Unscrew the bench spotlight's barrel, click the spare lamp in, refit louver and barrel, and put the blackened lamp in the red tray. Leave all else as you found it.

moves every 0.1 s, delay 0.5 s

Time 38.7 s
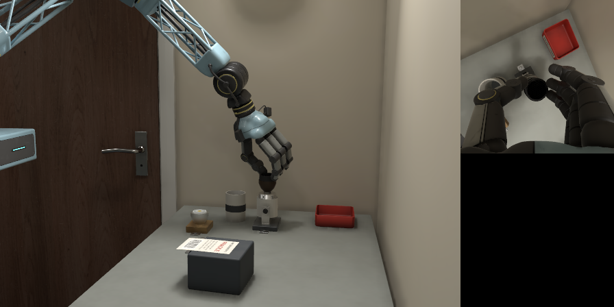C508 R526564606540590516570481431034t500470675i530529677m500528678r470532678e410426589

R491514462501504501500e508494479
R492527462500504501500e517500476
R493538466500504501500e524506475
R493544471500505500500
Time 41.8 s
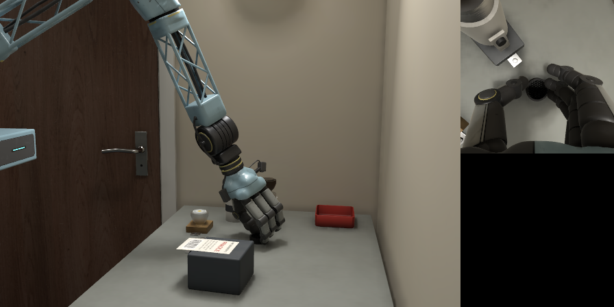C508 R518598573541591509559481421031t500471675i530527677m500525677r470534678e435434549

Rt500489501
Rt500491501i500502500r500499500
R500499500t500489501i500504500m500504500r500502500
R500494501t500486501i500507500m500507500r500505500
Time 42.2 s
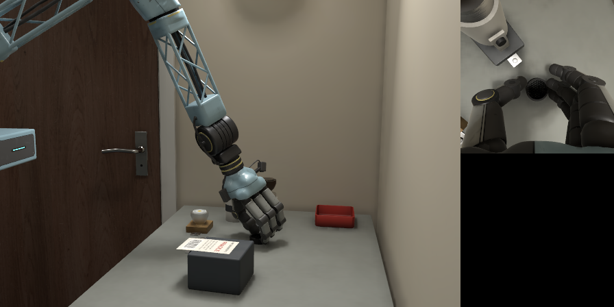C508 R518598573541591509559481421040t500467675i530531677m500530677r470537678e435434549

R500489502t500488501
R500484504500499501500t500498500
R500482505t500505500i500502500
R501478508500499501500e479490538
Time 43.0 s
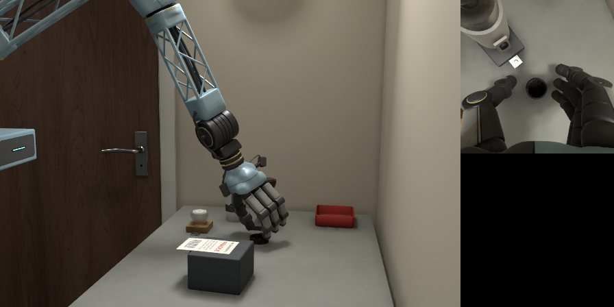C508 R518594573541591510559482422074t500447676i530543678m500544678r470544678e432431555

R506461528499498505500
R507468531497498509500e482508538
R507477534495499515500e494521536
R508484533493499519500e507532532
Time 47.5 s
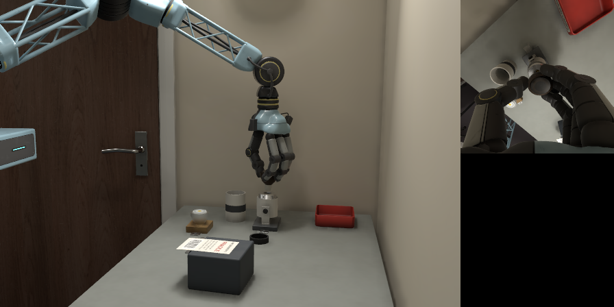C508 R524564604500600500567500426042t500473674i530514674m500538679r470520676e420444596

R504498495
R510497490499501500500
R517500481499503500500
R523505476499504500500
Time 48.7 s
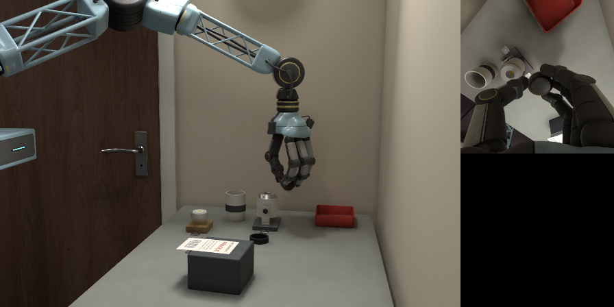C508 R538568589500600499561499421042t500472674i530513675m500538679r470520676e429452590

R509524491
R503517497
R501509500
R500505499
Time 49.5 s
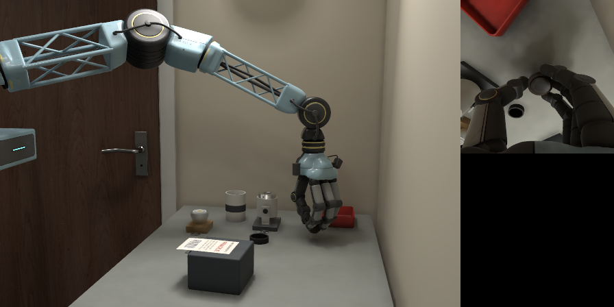C508 R552592575501600497553496415042t500472674i530513675m500538679r470520676e445476580

Rt500519494i500496499m500483496r500492498
R499500500t500499500i500499500m500499500r500499500
Ri500501500m500501500r500501500
R500500500
R500500500t500500499i500502500r500501500
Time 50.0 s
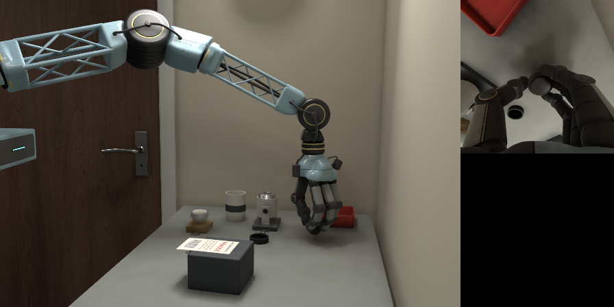C508 R552592575502600497553496415042t500472674i530513675m500538679r470520676e445476580

Ri500502500m500501500r500501500
Rm500501500
Rt500497500i500506501m500504500r500504500
Rt500491501i500517502m500507499r500513500
Rt500486501i500528502m500508499r500520500
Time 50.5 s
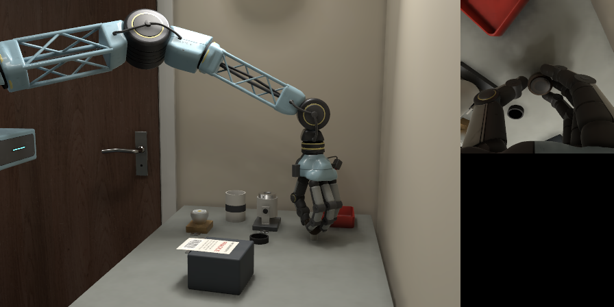C508 R552592575502600497553496415047t500470675i530514675m500540679r470522677e445476581

Rt500489501i500527502r500518500
Ri500513502m500502500r500509501
Ri500503501r500502501
R500496500t500496501i500501501m500502500r500502501
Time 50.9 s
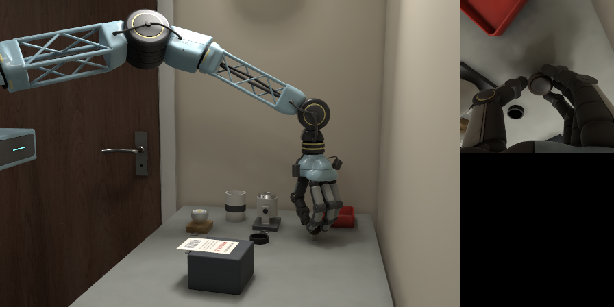C508 R552592575502600497553496415051t500468674i530518675m500542679r470525677e445476580

R499491500i500501500m500501500
R495484501501500498500t500497500m500499500
R489478502501499496500
R481475505502498493500m500497500
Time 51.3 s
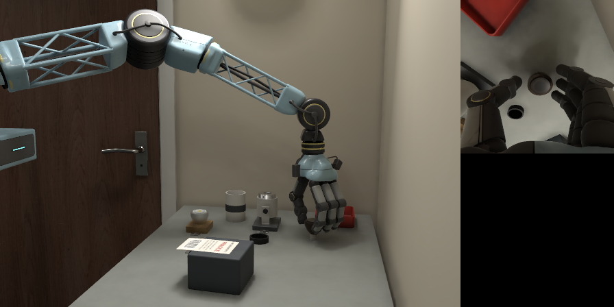C508 R552592575502600497553496415068t500457675i530544678m500549678r470543677e445476580

R475476506503497491500
R469478507504497489500m500497500e465447515
R464482508504497487500m500497500e462446511
R461486510504497486500e463445500
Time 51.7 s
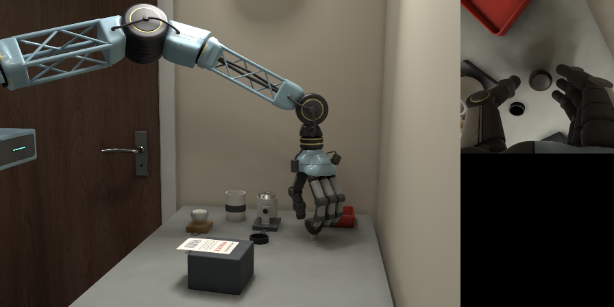C508 R551588575504600498553496415072t500454676i530544678m500549678r470544678e443473581

R457489510505496487500e468445487
R452492510505496488500e473447474
R448497512503496492500
R446502513501495497500
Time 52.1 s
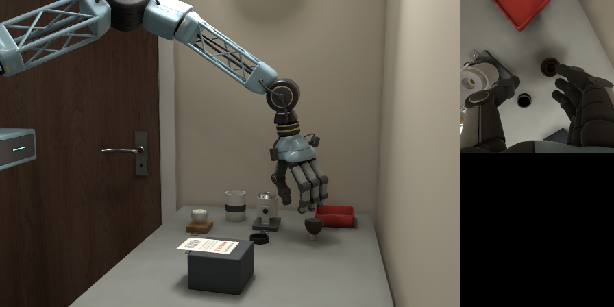C508 R538578579520598504556491418069t500453676i530544678m500546678r470544678e428446587

R447505514499495503500
R448506515497495509500e479491516
R448507516495495515500e477499531
R450507515493495518500e477506538
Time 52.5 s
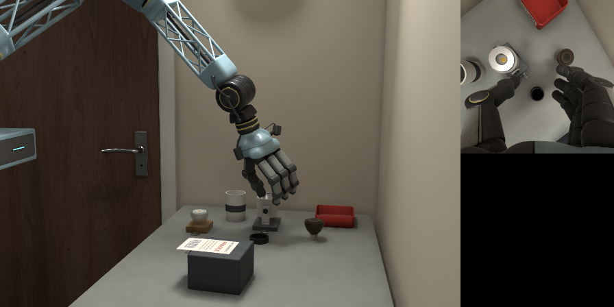C508 R519574584537592511559486420068t500453676i530544678m500545678r470544678e416425578

R453506513492496518500e479509538
R458505512492497516500e483510533
R467504510494497513500e488510525
R478504506496498510500e493509517
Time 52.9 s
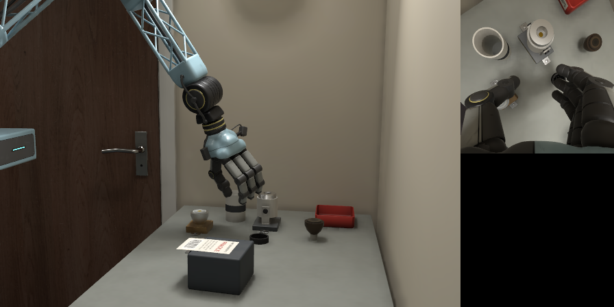C508 R500576589530595511565488425068t500453676i530544678m500545678r470544678e410419578

R488502503497499507500e497506510
R495500501
hold
hold
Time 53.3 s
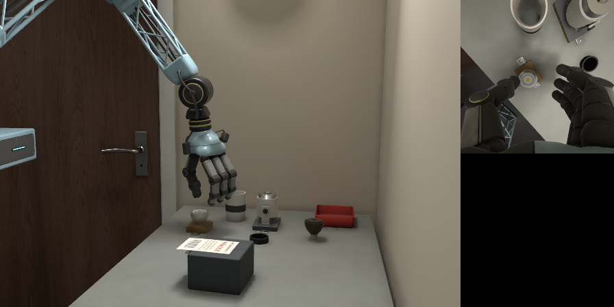C508 R479579595506600502571498430068t500453676i530544678m500545678r470544678e400421593

hold
R501507500t500503500i500497500m500497500r500497500
R501514500t500509499i500495500m500495500r500495500
R501522500t500501500i500499500m500499500r500499500
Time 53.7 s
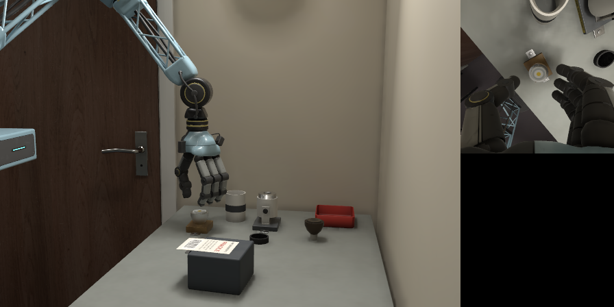C508 R475579596500600500572500430068t500453676i530544678m500545678r470544678e399423596

R501524500t500506500i500496500m500496500r500496500
R500521500t500498501i500501500m500500499r500500499
R500514500t500501500i500499500m500498500r500498500
R499507500t500504500i500496500m500496500r500496500
R499503500t500505499i500498500m500498500r500498500
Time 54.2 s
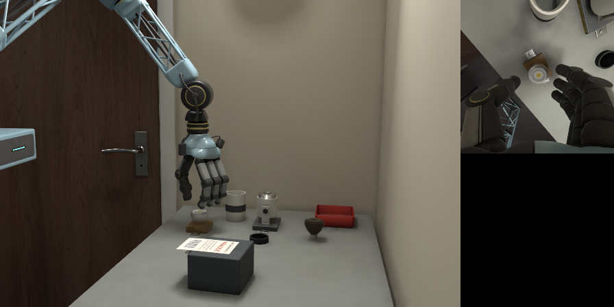C508 R476582596500600500572500430063t500456676i530542678m500542678r470542678e401425596

Rt500518496i500491498m500492498r500492498
Rt500501500i500498500m500498500r500498500
Rt500506499i500496500m500496500r500496500
Rt500494502i500501501m500499501r500501501
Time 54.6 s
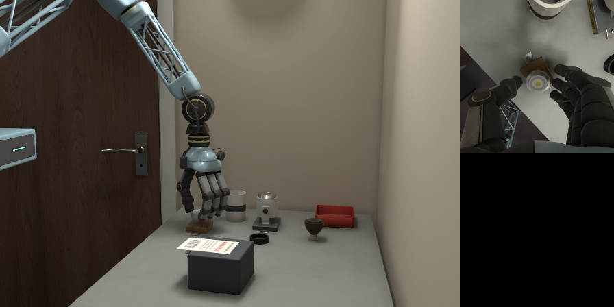C508 R476590596499600500572500430059t500458676i530541678m500540678r470540678e405429597

Rm500499501
Rt500497501i500498500m500501500r500498500
Ri500494500r500494500
Ri500491500r500491500
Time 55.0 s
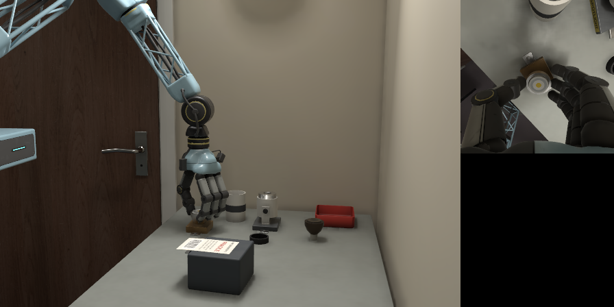C508 R476591596500600500572500430046t500467674i530535677m500537677r470535677e406430597

Ri500489500r500489500
Ri500488500r500489500
Rt500509498i500498499m500495499r500498499
Rt500526492i500492496m500486497r500493496
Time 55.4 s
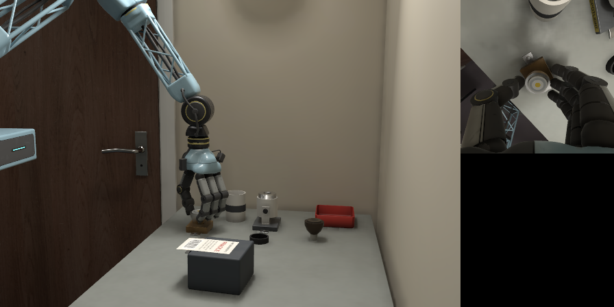C508 R476591596500600500572500430050t500463676i530535678m500536678r470535678e406430597

Rt500502500i500498500m500498500r500498500
Rt500496501m500500501r500503501
Ri500500502m500499500r500504502
Rt500511497i500498499m500495499r500498499
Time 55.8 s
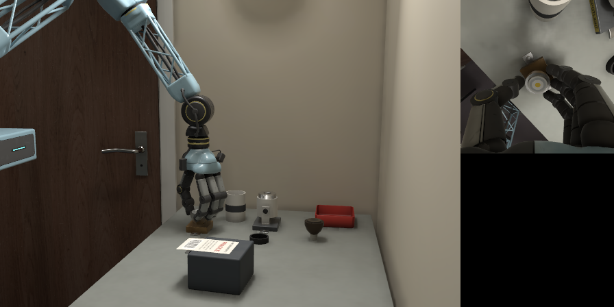C508 R476591596500600500572500430051t500463676i530523678m500537678r470523678e406430597

Rt500528491i500490496m500486497r500488496
Rt500532488i500487495m500483496r500485495
Rt500521493i500491497m500483496r500490497
R500498499t500524491i500490496m500479495r500489497
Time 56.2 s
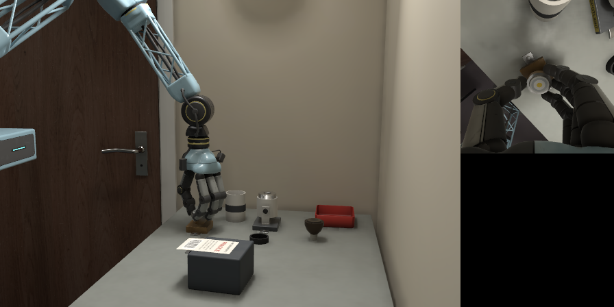C508 R476591596500600500572500430047t500467675i530519677m500537678r470521677e406430597

R500495499r500490497
R501489500
R503483501
R508476502
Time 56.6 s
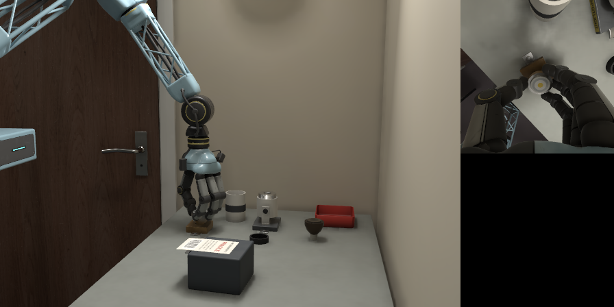C508 R476591596500600500572500430043t500472674i530517676m500538678r470519676e406430597

R517471503500501499500
R527469505e495498503
R537471507499501500500t500525490i500490496m500478494r500489496e501506505
R544473508498502500500t500529487i500488495m500476493r500487495
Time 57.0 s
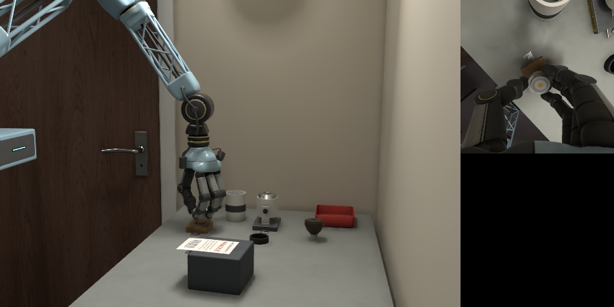C508 R476589596500600500572500430043t500472674i530516676m500538678r470519677e405428597

R549474508499502499500t500533485i500486494m500473492r500485494
R550474509500502499500t500534484i500485494r500484494
R550477509499502499500m500472492
R548482509499502498500
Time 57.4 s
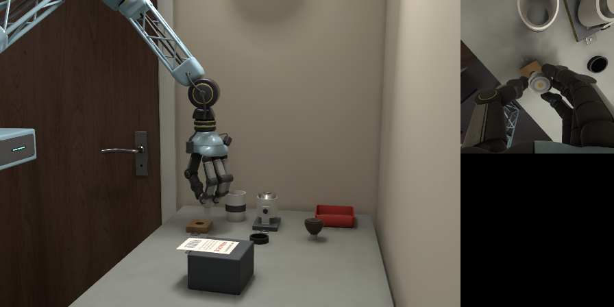C508 R482578598501600500571500430043t500472674i530516676m500538678r470519677e402425596

R542488509
R533493506500501499500
R524498504500501499500
R514501502
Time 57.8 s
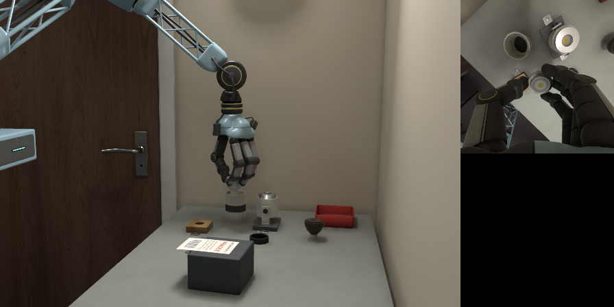C508 R502567601501600498569498428042t500473674i530516676m500538678r470518676e407431597

hold
hold
hold
hold
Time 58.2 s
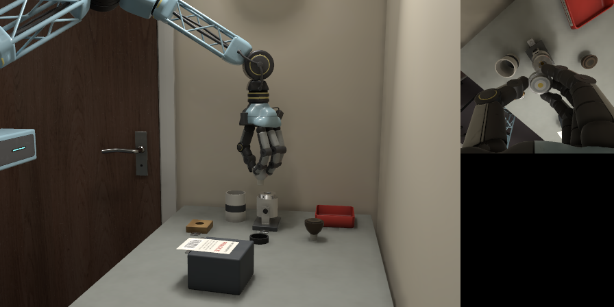C508 R520561604502600497567497426042t500473674i530516676m500538678r470518676e416440597

R500504500e500503504
R500507500
R499511501
R499512500
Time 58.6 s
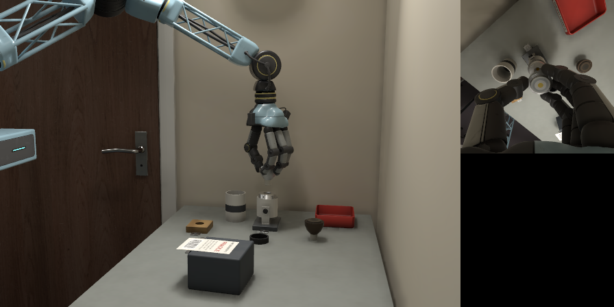C508 R523561605502600497567496426042t500473674i530516676m500538678r470518676e418442596

R499511499
R500510500t500529487i500489496m500475493r500487495
R500507500t500524490i500492497m500478493r500490496
R500504500t500523491m500478494r500491497
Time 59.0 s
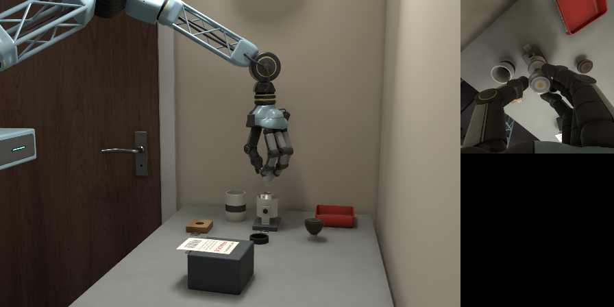C508 R523563605503600497567496426042t500473674i530516676m500538678r470518676e418443598

R500502500i500492497
hold
hold
hold
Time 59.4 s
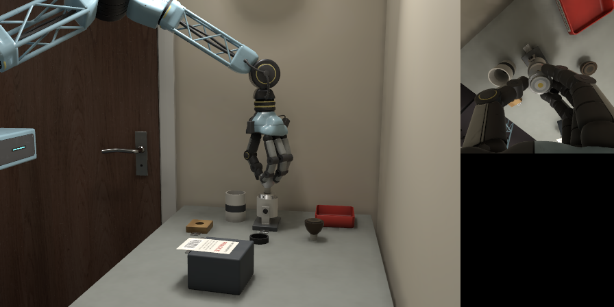C508 R523568605503600497567496426042t500473674i530516676m500538678r470518676e419445598

R500502500
R500505500
R500508500
R500509500
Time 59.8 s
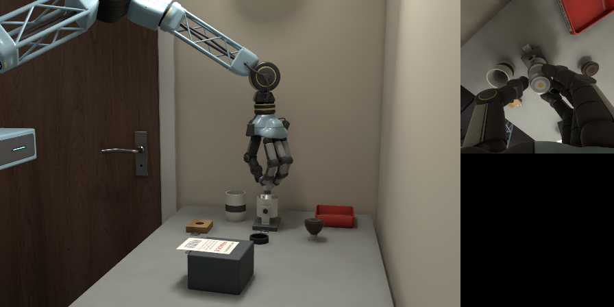C508 R523569605502600497567496426043t500472674i530516676m500538678r470519676e419446598

R500512500t500527489i500490496m500476493r500489496
R500514500t500532486i500487495m500478495r500486495
R500514500t500535483i500485494m500476494r500484494
hold
hold
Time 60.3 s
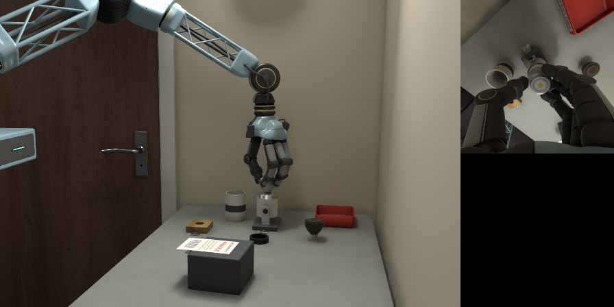C508 R523570605503600497567496426043t500472674i530516676m500538678r470518676e420446598

R501505500
R501498500
R501497500
hold
